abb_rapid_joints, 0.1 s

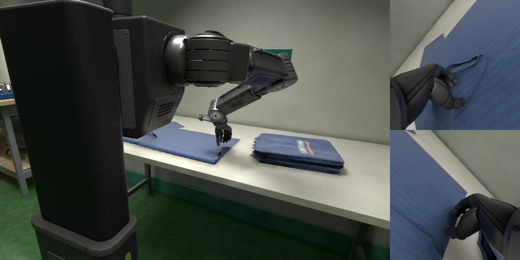R joints 87 30 -121 98 38 -56 99, 558 -114 53, 0 0 -100, 100 -7 0, 35, tips 13 16 105, 17 63 105, 3 63 105, -10 64 102, -24 65 92. L joints 50 54 -65 74 68 -47 5, 576 357 21, -14 3 -99, -96 24 14, 35, tips 12 -15 105, 18 -63 106, 3 -63 105, -10 -64 102, -23 -66 92. Torso joints 753. Base. Camera -378 -370 408, 88 37 -30, 39 -92 1
T_ROB_R: MoveAbsJ [87.1,30.3,-120.5,97.7,37.9,-56.3,98.8], vmax, fine, tool0;
T_ROB_R: g_MoveTo 34.9;
T_ROB_R: Set_thumb [12.8,15.7,104.8];
T_ROB_R: Set_index [17.5,63.2,105.1];
T_ROB_R: Set_middle [3.5,63.3,105.3];
T_ROB_R: Set_ring [-10.4,63.7,102.0];
T_ROB_R: Set_little [-23.5,65.0,92.0];
T_ROB_L: MoveAbsJ [49.8,54.0,-64.7,74.0,68.3,-47.0,4.6], vmax, fine, tool0;
T_ROB_L: g_MoveTo 34.9;
T_ROB_L: Set_thumb [12.5,-15.4,104.6];
T_ROB_L: Set_index [17.8,-63.0,105.6];
T_ROB_L: Set_middle [3.3,-62.8,105.4];
T_ROB_L: Set_ring [-10.4,-63.6,102.3];
T_ROB_L: Set_little [-23.3,-65.5,92.0];
Set_torso [753.3];
Set_base [0.0,0.0,0.0];

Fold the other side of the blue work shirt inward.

T_ROB_R: g_MoveTo 35.2;
T_ROB_R: Set_thumb [12.8,15.6,104.8];
T_ROB_R: Set_index [17.4,63.5,105.1];
T_ROB_R: Set_middle [3.5,63.4,105.3];
T_ROB_R: Set_ring [-10.4,63.8,102.0];
T_ROB_R: Set_little [-23.5,65.2,92.0];
T_ROB_L: MoveAbsJ [51.8,49.8,-64.5,68.2,68.8,-47.6,2.1], vmax, fine, tool0;
T_ROB_L: g_MoveTo 35.3;
T_ROB_L: Set_thumb [12.5,-15.1,104.7];
T_ROB_L: Set_index [17.8,-62.6,105.6];
T_ROB_L: Set_middle [3.3,-63.5,105.4];
T_ROB_L: Set_little [-23.3,-65.7,92.0];
